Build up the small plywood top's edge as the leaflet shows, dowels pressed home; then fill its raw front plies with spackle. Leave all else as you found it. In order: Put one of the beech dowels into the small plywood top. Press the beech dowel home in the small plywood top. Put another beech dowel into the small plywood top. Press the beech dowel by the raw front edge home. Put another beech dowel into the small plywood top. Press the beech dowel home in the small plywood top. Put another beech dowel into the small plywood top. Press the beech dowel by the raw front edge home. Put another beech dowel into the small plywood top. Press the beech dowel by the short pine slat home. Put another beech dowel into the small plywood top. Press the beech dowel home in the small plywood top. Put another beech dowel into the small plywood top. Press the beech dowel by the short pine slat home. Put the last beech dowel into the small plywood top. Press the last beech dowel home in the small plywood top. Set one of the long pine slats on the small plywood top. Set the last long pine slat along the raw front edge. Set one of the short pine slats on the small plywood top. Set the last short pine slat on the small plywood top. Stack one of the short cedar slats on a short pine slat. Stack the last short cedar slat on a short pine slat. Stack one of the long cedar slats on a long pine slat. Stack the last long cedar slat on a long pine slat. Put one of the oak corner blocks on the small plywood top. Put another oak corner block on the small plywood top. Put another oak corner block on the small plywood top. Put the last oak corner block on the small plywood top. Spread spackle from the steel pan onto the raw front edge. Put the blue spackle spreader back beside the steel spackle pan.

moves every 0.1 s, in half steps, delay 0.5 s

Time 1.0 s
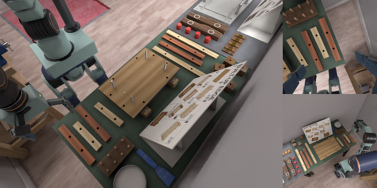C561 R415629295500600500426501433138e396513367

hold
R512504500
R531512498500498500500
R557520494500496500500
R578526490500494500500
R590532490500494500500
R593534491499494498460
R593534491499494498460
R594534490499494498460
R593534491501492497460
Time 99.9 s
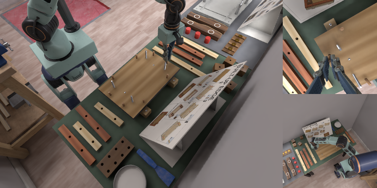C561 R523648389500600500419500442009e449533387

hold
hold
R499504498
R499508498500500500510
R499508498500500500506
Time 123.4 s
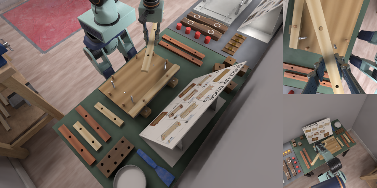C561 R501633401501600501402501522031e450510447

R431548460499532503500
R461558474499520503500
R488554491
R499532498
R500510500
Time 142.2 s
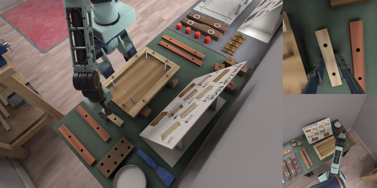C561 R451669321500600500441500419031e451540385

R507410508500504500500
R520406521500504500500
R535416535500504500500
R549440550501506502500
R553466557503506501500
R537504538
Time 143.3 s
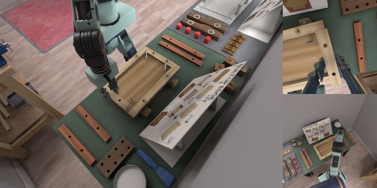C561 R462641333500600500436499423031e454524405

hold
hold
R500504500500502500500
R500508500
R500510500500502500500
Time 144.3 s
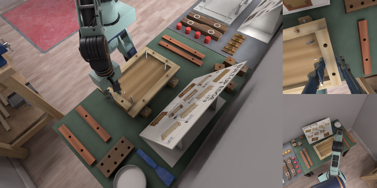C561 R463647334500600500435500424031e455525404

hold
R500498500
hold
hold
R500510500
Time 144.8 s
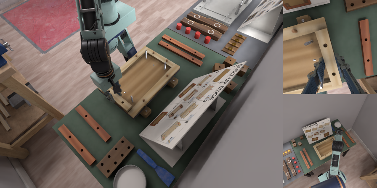C561 R462649334500600500435500424031e455526402

R500518500
R500522500
R500520500
R500518500
R500512500
hold
R500504500
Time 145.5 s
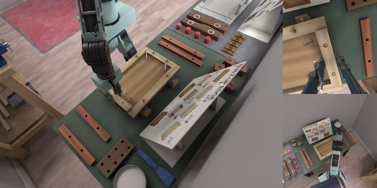C561 R462652334500600500435500424031e456527402

hold
hold
R500500500
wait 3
R500500500500500500513
hold
hold
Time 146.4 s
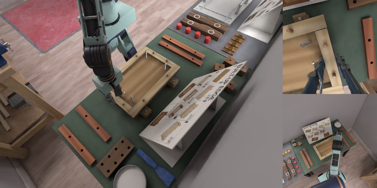C561 R462655334500600500435500424031e456528400

hold
R500494500
R500476500
R490462492
R466458474500500500503
R441468456500502500503
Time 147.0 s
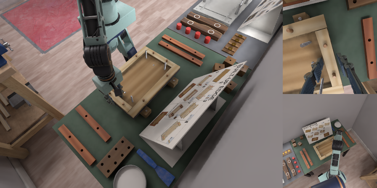C561 R462655334500600500435500424044e456528400

R426488444
R423506441
R422518440500502500500
R426530444
R435548450
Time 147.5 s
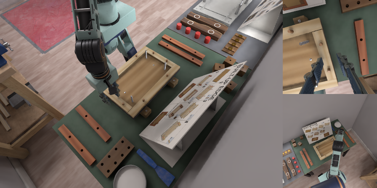C561 R458647330500600500435500424047e454526402

R451558462
R473554479498502501500
R490540492
R499520498
hold
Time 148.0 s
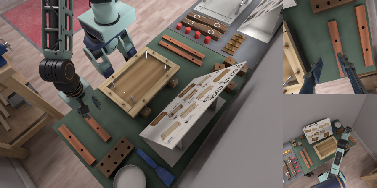C561 R438651315500600501434501425047e446535390

hold
R500518500
R500534500
R500538500
R501528502
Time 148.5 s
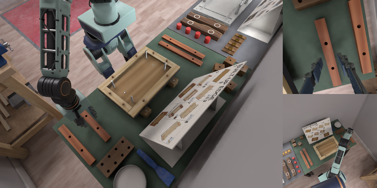C561 R432661310500600501433500425047e443543382

R501518502
R500510500
hold
hold
R500500500500500500460
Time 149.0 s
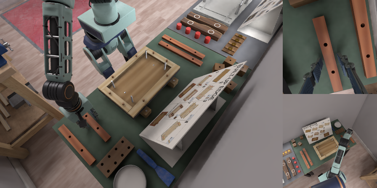C561 R432668311500600500433500425047e443546381

R500500500500500500460
R500500500500500500460
R500500500500500500467
hold
hold
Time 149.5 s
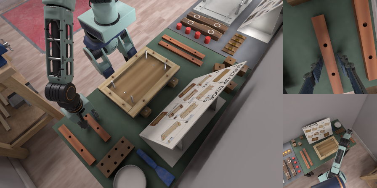C561 R432669311500600500433500425047e442547380

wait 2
R501478502
R509456507
R527438521500498500500
R547432535
R560432546500498500500
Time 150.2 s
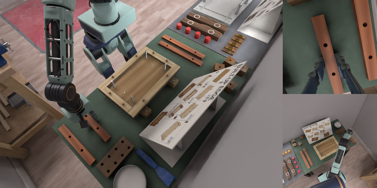C561 R432669311500600500433500425031e442547380

R566438551
R569446552503498501500
R571450553
R572458554502498499500
R570468554502498499500
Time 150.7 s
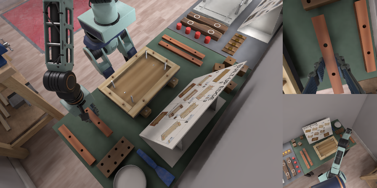C561 R438658315500600500434500425031e445538387

R545500536
R519530512
R503530501
hold
hold
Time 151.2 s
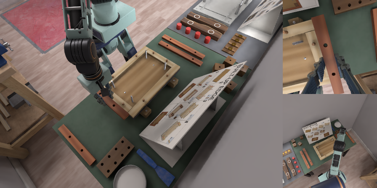C561 R457643329500600499435499424031e452525403

R500500500
hold
hold
R500504500
R499508498
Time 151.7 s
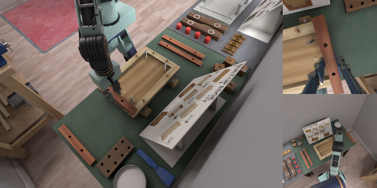C561 R463646334500600501436500424031e455525404

R500510500
R500510500499500498500
R500510500
R500510500
R500506500
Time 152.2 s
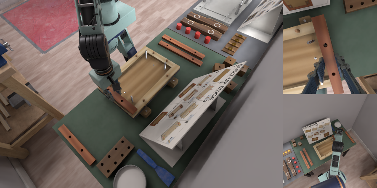C561 R463646334500600500436500424031e455525404

hold
hold
R500504500
R500510500
R500512500
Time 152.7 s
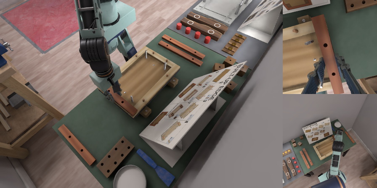C561 R462649334501600500436500424031e455525403

R500510500
R500506500
hold
hold
R500500500500500500500
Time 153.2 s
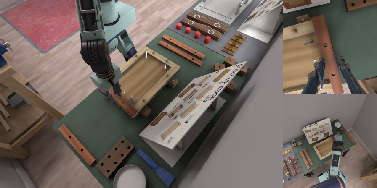C561 R462651334500600500436500424031e455526402

hold
hold
hold
R500500500500500500513
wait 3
R500494500
R500476500
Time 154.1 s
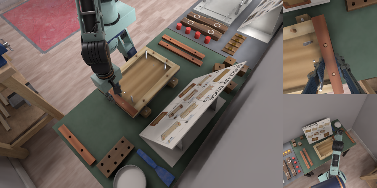C561 R462651334500600500435500424031e455526401

R489464490497500499500
R467464464495500496503
R444478442496500493503
R435498432495500491500
R433512428493500492500
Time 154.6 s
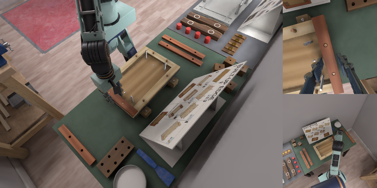C561 R462650334500600500435501424044e455526402

R431516427491500493500
R433520428493500492500
R433522428493500492500
R433522428490500492500
R433524428490500492500
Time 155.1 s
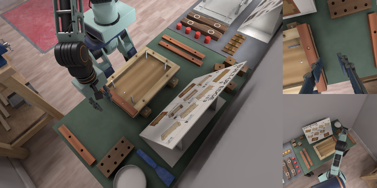C561 R451645321505600496436501423047e449527399

R434528430491500493500
R435534432491500493500
R445536440491500493500
R462538460492500495500
R479532477493502497500
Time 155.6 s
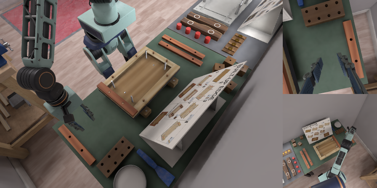C561 R433650301513599490436501423047e437539386

R494516490496502498500
hold
hold
R501516502
R501534502
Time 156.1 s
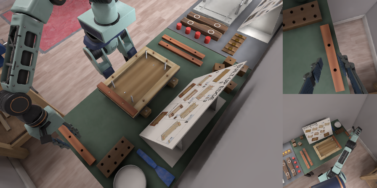C561 R419660287518597485436500423047e425556376

R500538500
R500528500
R500516500
R500510500
hold
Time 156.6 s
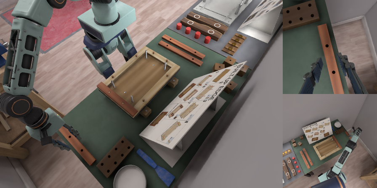C561 R419663286519597484436500423047e423558375

hold
R500500500500500500460
R500500500500500500460
R500500500500500500460
R500500500500500500463
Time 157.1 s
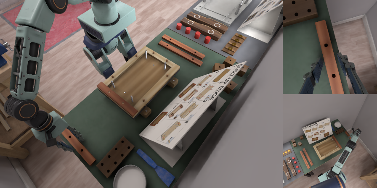C561 R419669286519597484436500423047e423562373

hold
hold
hold
hold
R500476500
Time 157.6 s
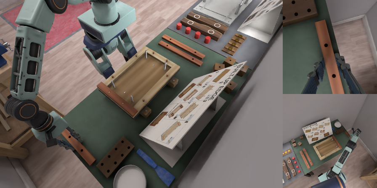C561 R419669286519597484436500423031e423562373

R501448502
R507418508
R515404517
R526402528
R537412543
R551428558
R562446568
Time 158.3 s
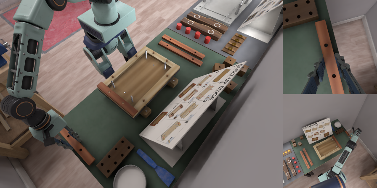C561 R419664286519597484436499423031e423559375

R569466575
R571482579
R572492580
R573494582
R573496582
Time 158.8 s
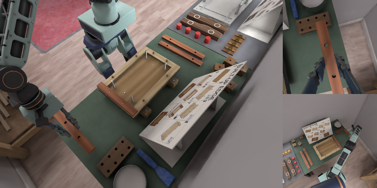C561 R427640295519597483436499424031e429539387

R571496583
R571496583
R572496580
R572496580
R573496582
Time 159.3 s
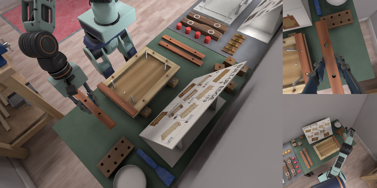C561 R446635317519597483435499424031e438523405

R573496582
R572496580
R572496580
R570496581
R573496582
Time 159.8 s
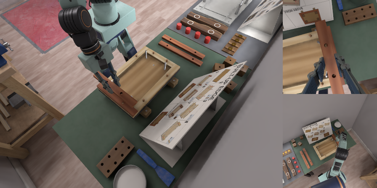C561 R465634340519597483435499424031e444514422

R573496582
R573496582
R570498581
R572502580
R572510580
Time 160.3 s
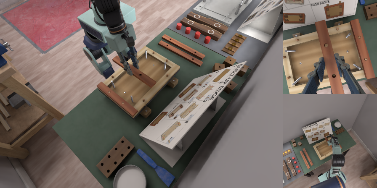C561 R484633362519597483435500424031e446510438

R564530571
R552550560
R531558533
R511552510
R500532500
